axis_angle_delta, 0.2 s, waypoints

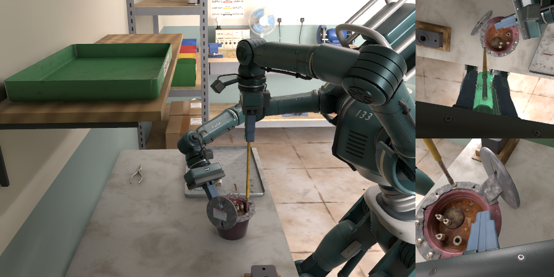R 496 39 100, -37 62 -69, 80 59 10, 0. L 418 76 335, -1 -1 -100, -6 -100 1, 23. Base. Camera 568 956 703, -4 -92 -39, -100 5 -1

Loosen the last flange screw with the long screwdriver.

right position: 0.0 -0.1 -0.6; rotation: -0.99 0.08 -0.13 0.8
left position: 0.0 0.1 0.1; rotation: -0.01 0.00 -1.00 25.8; gripper: 0.0
base: 0.0 0.0 0.0
